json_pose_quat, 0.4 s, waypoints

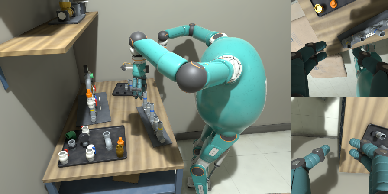R 397 -248 204, 1 1 -100, 87 50 1, 38, tips 0 -28 145, 12 27 147, -12 27 146. L 368 347 318, -1 -1 -100, 0 -100 1, 51, tips 0 35 145, 12 -33 147, -12 -33 147. Base. Camera 109 1110 745, 26 -83 -49, -96 -28 -3
{"right": {"position": [0.397, -0.248, 0.204], "rotation": [0.001, 0.501, 0.865, 0.004], "gripper": 0.038, "thumb": [0.000, -0.028, 0.145], "index": [0.012, 0.027, 0.147], "middle": [-0.012, 0.027, 0.146]}, "left": {"position": [0.368, 0.347, 0.318], "rotation": [0.005, 1.000, 0.001, -0.004], "gripper": 0.051, "thumb": [0.000, 0.035, 0.145], "index": [0.012, -0.033, 0.147], "middle": [-0.012, -0.033, 0.147]}, "base": [0.000, 0.000, 0.000]}

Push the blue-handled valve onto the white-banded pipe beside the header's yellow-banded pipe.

{"right": {"rotation": [0.001, 0.501, 0.865, 0.003], "gripper": 0.037, "thumb": [0.000, -0.027, 0.145]}, "left": {"position": [0.368, 0.346, 0.318], "rotation": [0.005, 1.000, 0.001, -0.003], "thumb": [0.000, 0.035, 0.146], "index": [0.012, -0.034, 0.147], "middle": [-0.012, -0.034, 0.147]}, "base": [0.001, 0.007, -0.150]}
